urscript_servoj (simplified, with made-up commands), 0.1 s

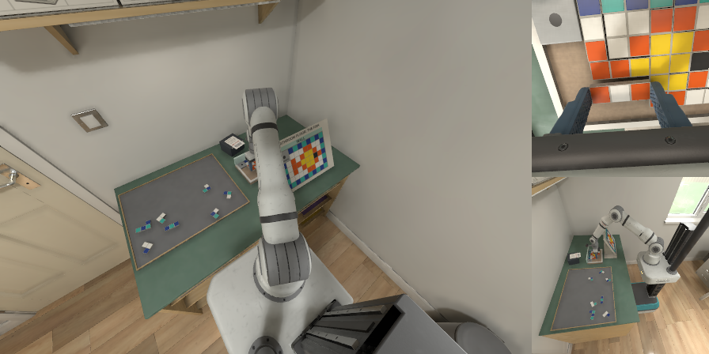R joints 26 57 88 0 35 -26, 596 -262 52, 0 0 -100, 1 -100 0, 65. Torso joints 561. Base. Head -36 51. Camera -14 106 827, 51 -37 -78, -58 -81 0
servoj([0.4552, 0.9931, 1.5415, 0.0001, 0.6113, -0.4617])
rq_move(105)
set_torso([0.561])
set_base([0.000, 0.000, 0.0000])
set_head([-0.6212, 0.8903])

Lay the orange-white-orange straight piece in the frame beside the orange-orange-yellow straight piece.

servoj([0.4568, 0.9997, 1.5412, 0.0003, 0.6046, -0.4632])
rq_move(112)
